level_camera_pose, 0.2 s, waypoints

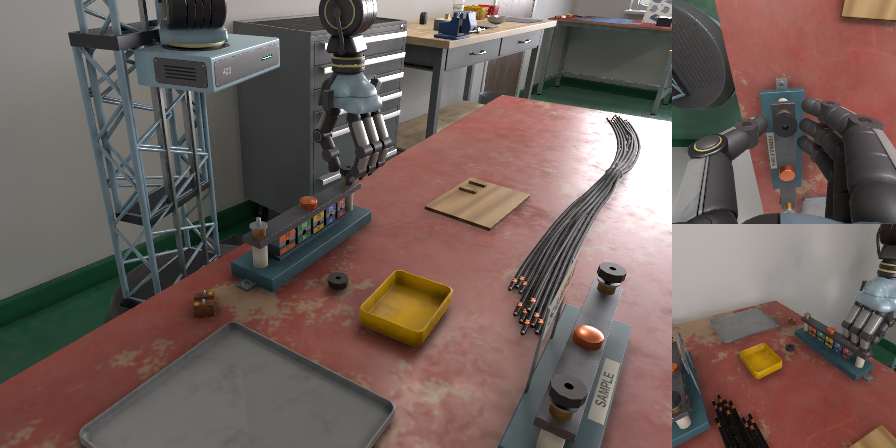R 32 357 925, 3 100 -4, 77 -5 -64, 42, tips 0 -34 176, 30 31 178, 0 32 178, -30 31 178. Camera 477, 1 47 88, 100 -3 0
R508589481503600496577495436042t500500500i500500500m500500500r500500500

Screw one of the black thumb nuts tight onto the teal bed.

R508589481504600499597496474042
